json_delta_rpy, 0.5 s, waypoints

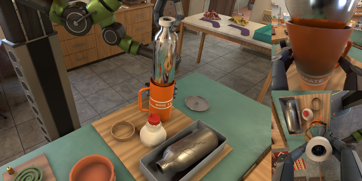R 612 153 1305, -2 1 -100, -97 25 2, 35, tips 0 -25 145, 12 27 147, -12 27 146. L 607 155 1003, 55 -81 -19, -83 -56 0, 96, tips 0 55 145, 12 -58 146, -12 -58 146. Base. Camera 936 -453 1520, -49 64 -59, 80 60 -1

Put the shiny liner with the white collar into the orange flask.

{"right": {"position": {"x": -0.7, "y": -0.4, "z": -135.8}, "grip": 0.16, "thumb": {"thumb_x": 0.0, "thumb_y": 19.0, "thumb_z": -6.0}, "index": {"index_x": 0.0, "index_y": -19.0, "index_z": -6.0}, "middle": {"middle_x": 0.0, "middle_y": -18.0, "middle_z": -5.0}}, "left": {"position": {"x": 0.0, "y": 0.1, "z": -0.1}, "grip": 0.64, "thumb": {"thumb_x": 0.0, "thumb_y": -27.2, "thumb_z": -1.5}, "index": {"index_x": 0.0, "index_y": 23.9, "index_z": 0.4}, "middle": {"middle_x": 0.0, "middle_y": 23.9, "middle_z": 0.4}}, "base": {"forward": 0.2, "left": 0.0, "turn_left": 0.0}}
